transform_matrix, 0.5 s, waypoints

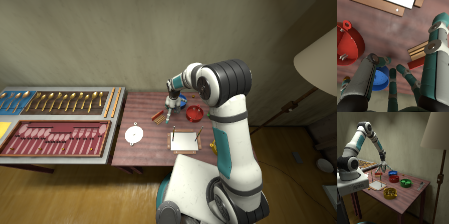R 495 342 95, 1 0 -100, 35 94 0, 19, tips 0 -20 146, 110 -36 131, 10 14 147, -9 13 147, -113 -36 129. Base. Camera 8 211 847, 51 17 -84, 32 -95 0
matrix: -0.937 0.350 0.005 0.495 0.350 0.937 0.002 0.342 -0.004 0.004 -1.000 0.095; gripper: 0.019; thumb: 0.000 -0.020 0.146; index: 0.110 -0.036 0.131; middle: 0.010 0.014 0.147; ring: -0.009 0.013 0.147; little: -0.113 -0.036 0.129
base: 0.000 0.000 0.000

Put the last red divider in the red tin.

matrix: -0.909 0.417 0.002 0.473 0.417 0.909 0.001 0.396 -0.001 0.001 -1.000 0.096; gripper: 0.003; thumb: 0.000 -0.009 0.141; index: 0.110 -0.035 0.132; middle: 0.003 0.004 0.142; ring: -0.003 0.005 0.142; little: -0.108 -0.035 0.133
